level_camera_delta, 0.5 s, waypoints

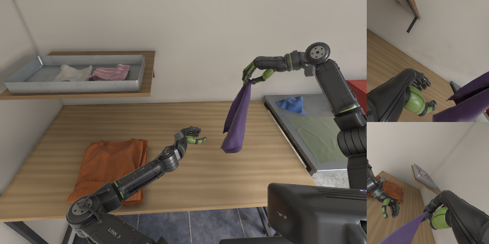R 250 360 653, -43 89 13, -85 -45 28, 0, tips 13 50 120, 19 56 126, 4 56 126, -13 49 122, -28 52 109. L 87 603 625, 89 25 39, 40 0 -91, 37, tips 15 -21 124, 21 -73 125, 4 -73 126, -13 -73 122, -27 -75 110. Base. Camera 777, 1 65 76, 100 -1 0

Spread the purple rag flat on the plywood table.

R499503485499477498501t505518490i501481492m501492496l500501500 L509502501501500497499t500500500i500500500m500500500r500501500l500500500 B500500500
